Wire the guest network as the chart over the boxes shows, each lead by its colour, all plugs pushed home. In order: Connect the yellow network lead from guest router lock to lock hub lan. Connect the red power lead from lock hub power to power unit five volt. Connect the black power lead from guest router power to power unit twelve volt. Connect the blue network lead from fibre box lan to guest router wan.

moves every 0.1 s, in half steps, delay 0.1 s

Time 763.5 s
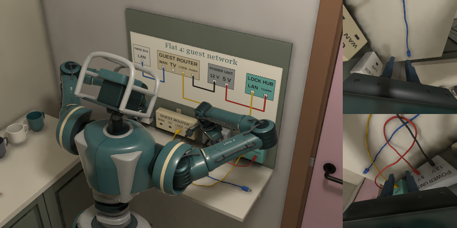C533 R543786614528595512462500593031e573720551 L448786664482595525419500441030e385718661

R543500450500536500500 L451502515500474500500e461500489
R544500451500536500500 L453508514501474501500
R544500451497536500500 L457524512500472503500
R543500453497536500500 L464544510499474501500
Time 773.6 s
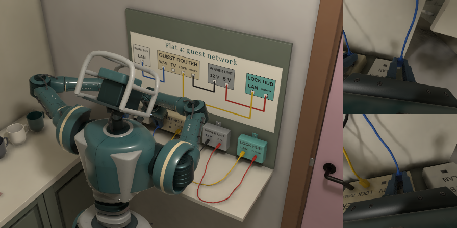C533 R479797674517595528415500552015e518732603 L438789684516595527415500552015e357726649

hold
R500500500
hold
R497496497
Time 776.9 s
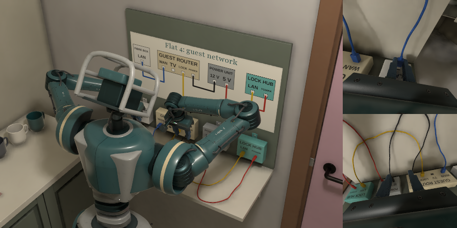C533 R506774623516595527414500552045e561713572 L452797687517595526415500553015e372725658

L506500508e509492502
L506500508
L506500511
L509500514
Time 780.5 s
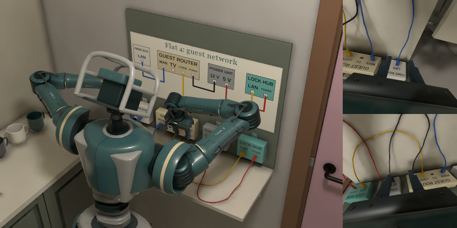C533 R506774624516595527414500552045e561713572 L442776667517595527415500553045e358722649

L489488479
L495494490
L498498496
hold
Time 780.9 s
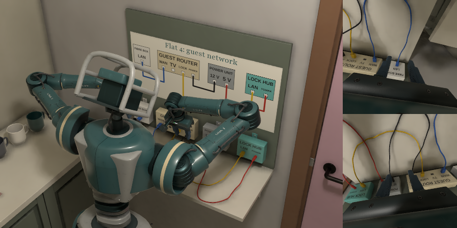C533 R506774624516595527414500552045e561713572 L440774664516595526415500553045e356722648

hold
hold
hold
hold
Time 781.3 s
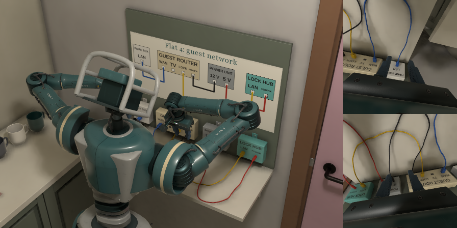C533 R506774624516595527414500552045e561713572 L440774664516595526415500553045e356722648

hold
hold
hold
hold
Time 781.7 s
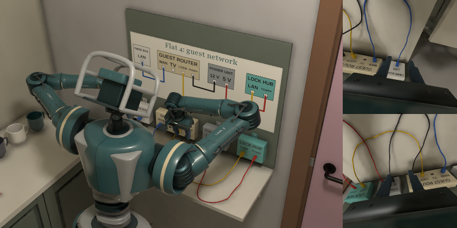C533 R506774624516595527414500552045e561713572 L440774664516595526415500553045e356722648

done
